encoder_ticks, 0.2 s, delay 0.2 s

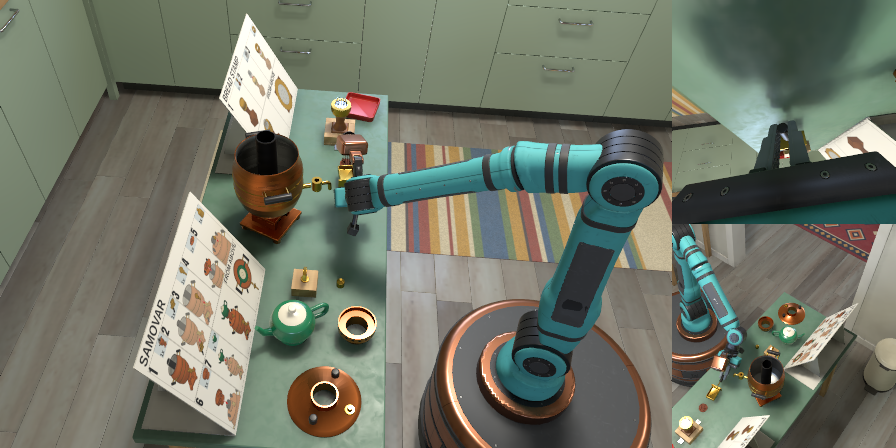R joints 15 -2 125 -53 48 96, 589 -282 43, 15 -65 -75, 97 22 0, 12. Base. Camera 550 828 1194, 5 -66 -75, -99 -11 4
2223,2030,3470,1448,2589,3136,12,0,0,2048

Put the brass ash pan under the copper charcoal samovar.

2194,1979,3508,1455,2492,3005,0,0,0,2048
